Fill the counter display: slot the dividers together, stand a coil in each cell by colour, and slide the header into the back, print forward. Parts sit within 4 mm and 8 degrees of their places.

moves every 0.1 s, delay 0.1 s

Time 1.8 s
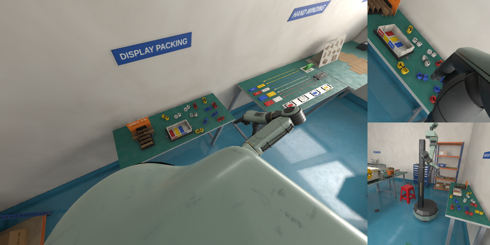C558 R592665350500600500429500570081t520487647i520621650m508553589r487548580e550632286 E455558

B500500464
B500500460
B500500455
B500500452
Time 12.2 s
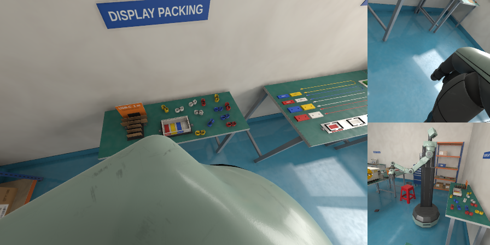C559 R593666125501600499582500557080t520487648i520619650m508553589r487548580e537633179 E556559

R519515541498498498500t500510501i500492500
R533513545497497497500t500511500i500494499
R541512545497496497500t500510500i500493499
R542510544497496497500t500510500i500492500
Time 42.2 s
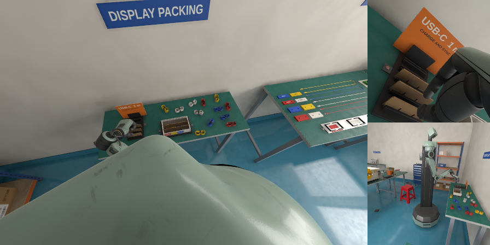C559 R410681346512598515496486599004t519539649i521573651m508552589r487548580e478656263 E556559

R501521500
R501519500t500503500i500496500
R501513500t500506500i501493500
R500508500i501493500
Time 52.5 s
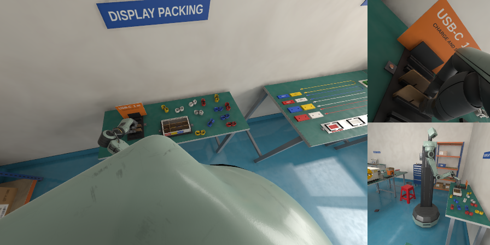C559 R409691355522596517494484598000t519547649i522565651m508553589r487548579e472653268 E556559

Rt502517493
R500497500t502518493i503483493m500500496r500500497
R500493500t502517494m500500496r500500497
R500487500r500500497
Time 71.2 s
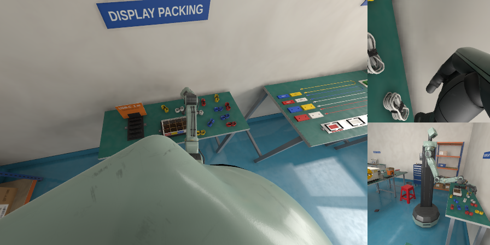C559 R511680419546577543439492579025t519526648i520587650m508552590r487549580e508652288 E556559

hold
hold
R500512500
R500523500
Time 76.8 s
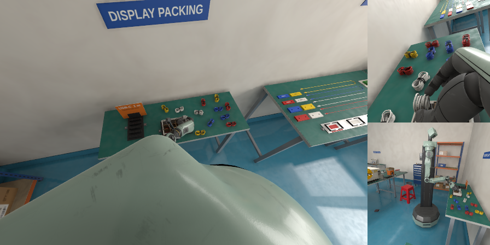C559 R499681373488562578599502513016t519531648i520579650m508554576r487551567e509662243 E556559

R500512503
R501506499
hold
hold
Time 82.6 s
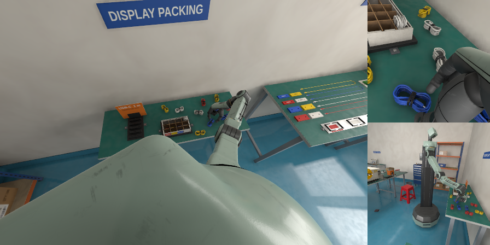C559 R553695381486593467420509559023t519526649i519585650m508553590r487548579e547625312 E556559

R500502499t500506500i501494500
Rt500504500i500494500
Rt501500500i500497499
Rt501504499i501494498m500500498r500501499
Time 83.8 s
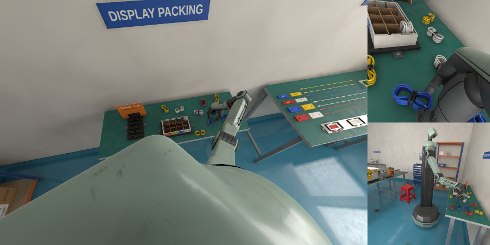C559 R550689379488597480415500553016t519531648i521579650m508553581r487549572e542636303 E556559

R483486491515491501500m500500497r500501497
R478484490517489501500
R473482489519488501500m500501497r500501498
R470481488520488501500
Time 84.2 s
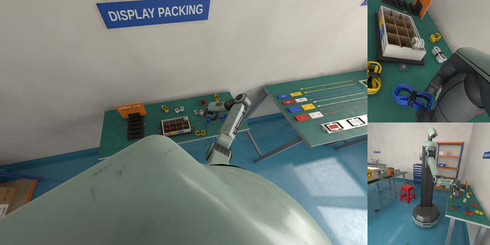C559 R543683376489599501409490541016t519531648i520579650m508553578r487550569e537644295 E556559

R464480487522488500500r500502499
R459479486525488500500
R454479486528488500500
R450480485531489500500
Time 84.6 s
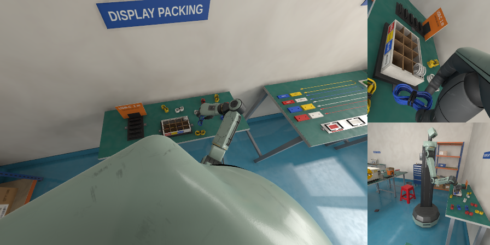C559 R525672372486592537403480515016t519531648i520579650m508554576r487552567e525655277 E556559

R448482485533491499500
R450486486533493498500
R454492489532495497500
R461499492531497497500
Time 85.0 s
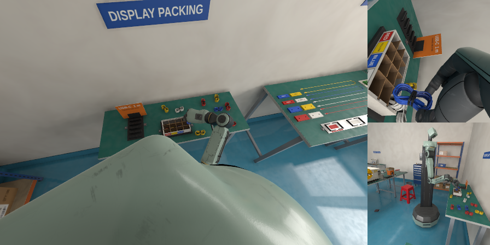C559 R503664367482565574402482493016t519531648i520579650m508554576r487552567e512662254 E556559

R467505493530499497500
R476510495527500496500
R484514498524501496500
R490517499520502497500
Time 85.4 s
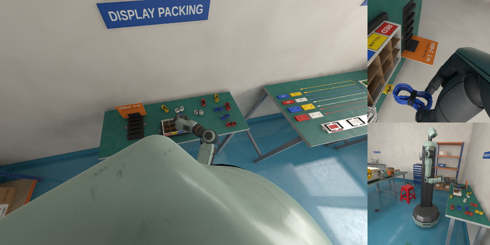C559 R490665366484529594401492486016t519531648i520579650m508554576r487552567e506662235 E556559

R495520500513501498500
R499518500507501499500
R500509500
hold
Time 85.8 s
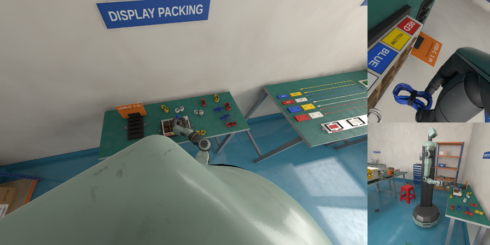C559 R488672365487513598401497487016t519531648i520579650m508554576r487552567e505661231 E556559

R500500500
hold
R499502503500501500500
R497505508500503501500
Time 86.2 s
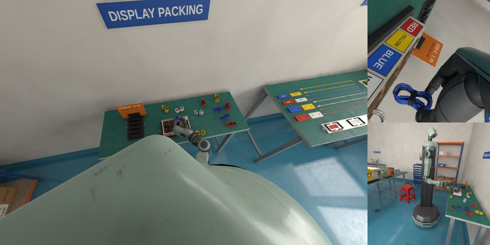C559 R488672366488513598401497488016t519531648i520579650m508554576r487552567e505661231 E556559

R496507509500503501500
R498508504500502501500
R500505498
R501503493
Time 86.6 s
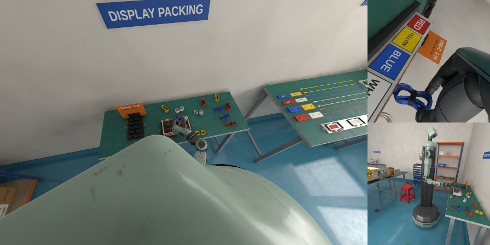C559 R487675368491512599400496491016t519531648i520579650m508554576r487552567e506661231 E556559

R501502494499500499500
R500504500495500498500
R498509507490500498500
R497515513484500497500
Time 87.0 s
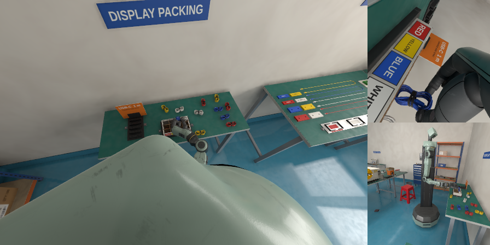C559 R487678368491520598400497491016t519531648i520579650m508554576r487552567e506662232 E556559

R498518512485500497500
R499515506492500498500
R500510501
hold
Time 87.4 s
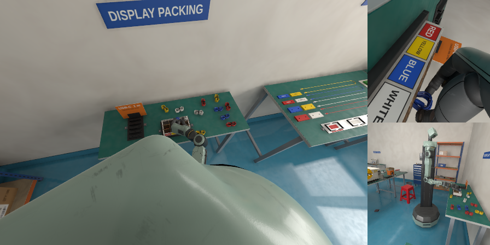C559 R487685371492534594400499492016t519531648i520579650m508554576r487552567e507662237 E556559

hold
hold
Rt501507499i501494499
Rt500502500i500498500
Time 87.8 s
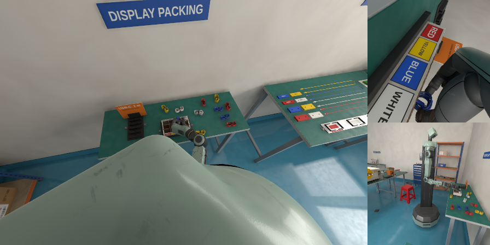C559 R487685371492534594400499492016t519531648i520579650m508554576r487552567e507662237 E556559

Rt500499500i500501500
hold
Rt500499500
Rt500499500i500501500
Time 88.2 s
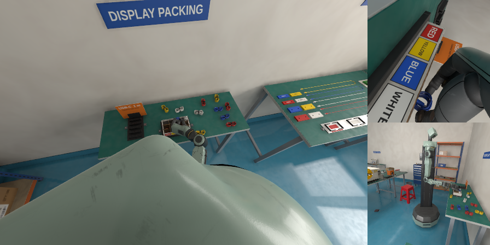C559 R487685371492534594400499492019t519530649i520581650m508554576r487552567e507662237 E556559

Rt500499500
hold
Ri499501500m500499503r500499502
R501498500i500502500m500499507r500497507
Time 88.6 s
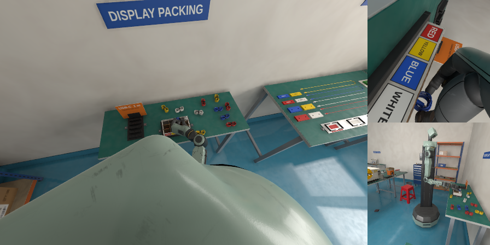C559 R487685371492534594400499492020t519529649i520582650m508554576r487552568e507662237 E556559

R501496500i500502500r500497508
R502494501i500501500m500500506r500498508
R502494501t501500500m500500503r500499505
R502494500m500500503r500500504
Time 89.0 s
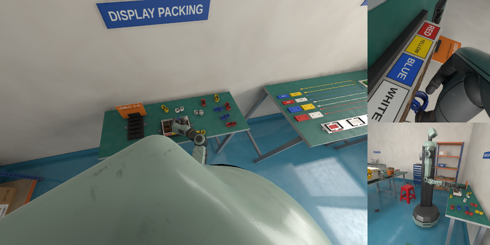C559 R487683371492534594400499492020t519529649i520584650m508553584r487549577e507662237 E556559

R502493500m500500503r500500502
R502488501497501502500
R501483502494503503500m500500503
R503484504489507506500m500500503
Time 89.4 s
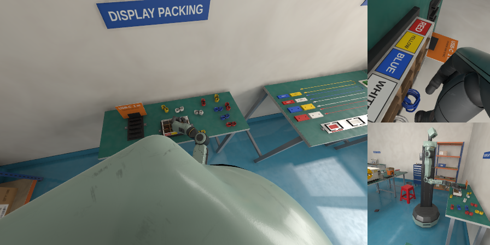C559 R488678371493538592400497494020t520529649i520584650m508552587r487549579e508662239 E556559

R505486506484510509500
R509486508482513511500t500497500i500503500
R512487510482515513500
R515487512482517515500
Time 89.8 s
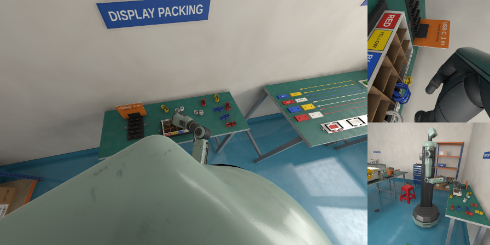C559 R492673374501560580403482516023t520527649i520586650m508552589r487549579e509662245 E556559

R520487515483520517500i499501500
R525489518484522519500
R530490521486524521500
R534491523487525523500
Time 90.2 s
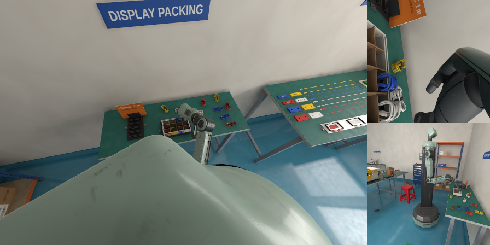C559 R503669381504579561422464552024t520526649i519587650m508552589r487549579e511662255 E556559

R538493524489526524500
R540495525490527524500
R541497525491527524500
R542498526492527524500
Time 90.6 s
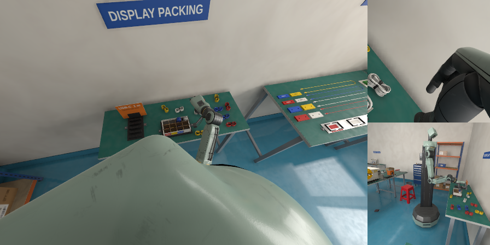C559 R520666392494588547466454582024t520526649i519587650m508552589r487549579e515660265 E556559

R542501526491528524500
R542502526491528523500
R541504525491529521500
R540505523491529520500
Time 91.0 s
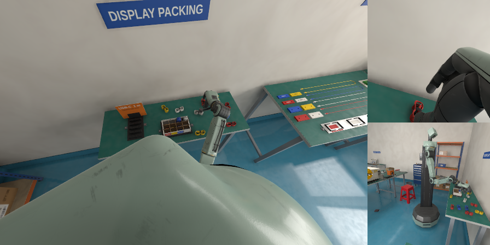C559 R538667403479590539520465591024t520526649i519587650m508552589r487549579e521656277 E556559

R538506522491529518500
R536507521491529516500
R533509520493530514500
R530510518494530512500
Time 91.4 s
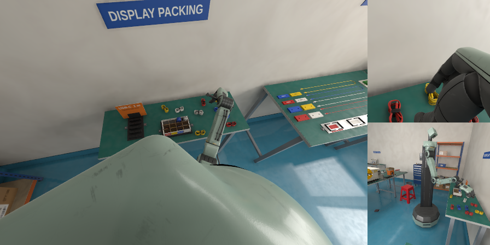C559 R554670413472588539564487575024t520526649i519587650m508552589r487549579e525650288 E556559

R526511516495530511500
R523512514497530509500
R520513512500530508500
R516514509503529507500
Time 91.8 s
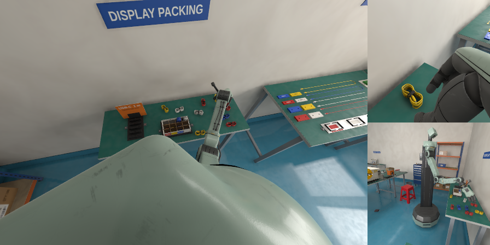C559 R566675420477585547592503539024t520526649i519587650m508552589r487549579e526645298 E556559

R511515506505527505500
R506516505506523504500
R503517505506517503500
R500514504504510501500
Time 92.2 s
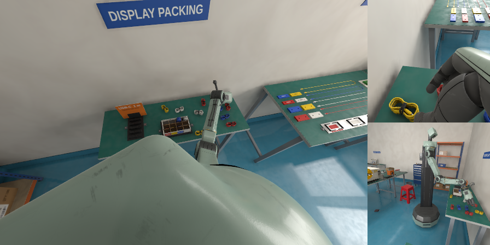C559 R570681423489579560599509506024t520526649i519587650m508552589r487549579e524643301 E556559

R499507502502504500500
hold
hold
hold
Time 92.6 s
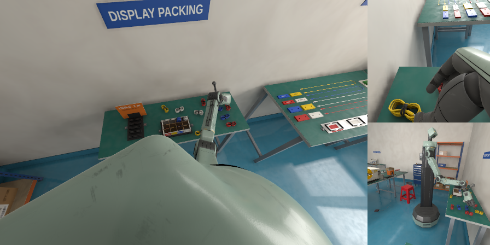C559 R570683424492578562600509503024t520526649i519587650m508552589r487549579e523643301 E556559

R499510506500501500500
R499520511
R498522512
R498520511
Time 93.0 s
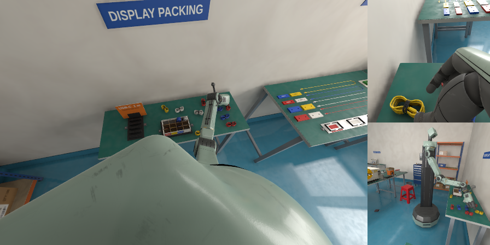C559 R570690428492578562600509502024t520526649i519587650m508552589r487549579e523640305 E556559

R499516508
R500510506t500502500i500498500
R500506504t500505500i501494500
R500503503
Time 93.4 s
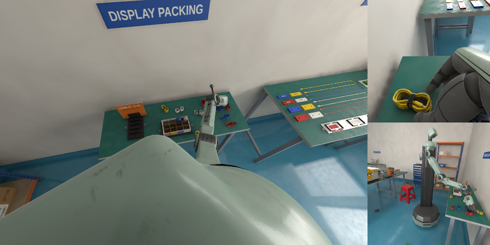C559 R569695431492578562600509502022t520528649i520585650m508552589r487549579e524637309 E556559

R500502501t500504500i501494500
Rt500504500i501494500
Rt500501500i500498500
Rt500504499i500495499m500500498r500500498
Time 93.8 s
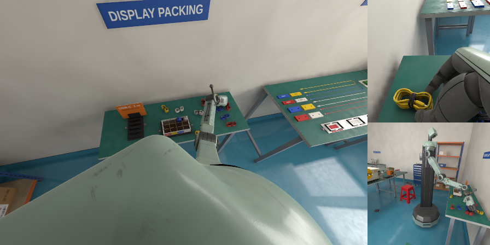C559 R569696431492578562600509502017t520530649i521580651m508552589r487549579e524637310 E556559

Rt500506498i500494498m500500496r500500496
Rt500509498i501491498
R500499500499500500500m500500496r500500496
R500490500497496499500t501509499m500500496r500500497
R499482500496491498500m500500496r500500497
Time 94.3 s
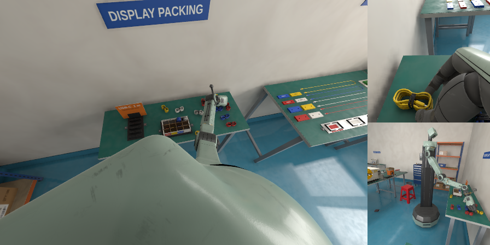C559 R569695431492579561600508502015t519531648i520579650m508553584r487549574e524637309 E556559

R497480498494485497500i501491498m500500496r500501497
R494483495492480495500m500500496r500501497
R490483494492477494500r500501497
R485484491493475493500m500500497r500501497
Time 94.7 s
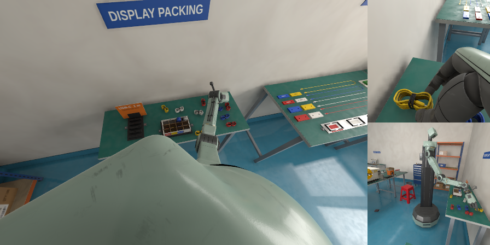C559 R567687429483586549596504527015t519532649i520580650m508553579r487550571e526639306 E556559

R482484487495474492500
R476483484497472490500m500501498r500501498
R470482480498470489500
R465482476500469488500
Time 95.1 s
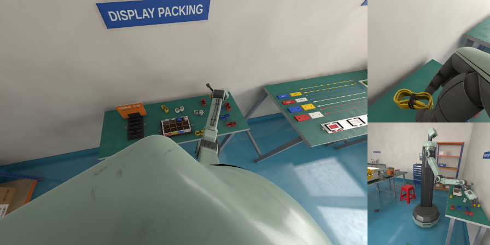C559 R557680422479591535577494563016t519532649i520580650m508553577r487551568e524645297 E556559

R461482473502468486500
R457483470502467484500
R453483468503467483500
R450484466505467483500
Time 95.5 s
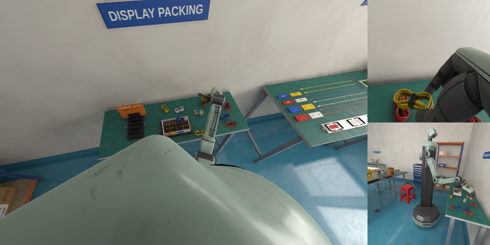C559 R540672410486595528535478591016t519532649i520580650m508554576r487551567e519653284 E556559

R449486464505468482500
R449487464505468481500
R449489464506468481500
R449491463507469482500
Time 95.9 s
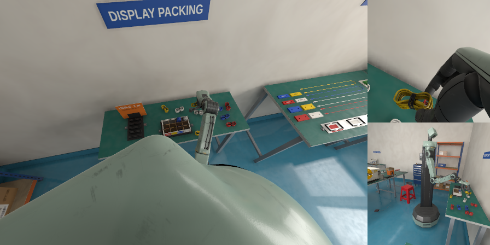C559 R518665394500594533481467593016t519532649i520580650m508554576r487551567e513659270 E556559

R450493463508469482500
R452495464509469482500
R455498466510469482500
R459501468512469482500
